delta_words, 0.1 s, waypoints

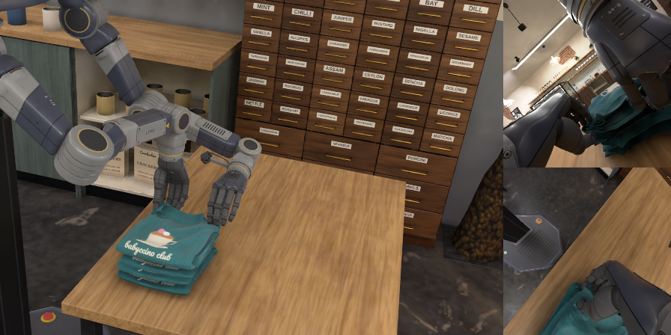R -164 758 1266, -16 80 -58, 20 60 78, 18, tips 15 31 124, 21 63 125, 4 63 126, -12 63 122, -28 65 109. L -22 757 1227, -16 78 -61, 20 63 75, 17, tips 15 -31 124, 21 -63 125, 4 -63 125, -12 -64 122, -28 -66 109. Base. Camera 1642, 4 44 90, 100 -9 0

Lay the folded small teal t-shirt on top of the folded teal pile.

R right 1 up 2 away 2 open 8t500497500i500503500m500503500r500503500l500502500 L up 2 away 3 tipaway 0 open 16t500510500i500495500m500497500r500497500l501497500 B500501500
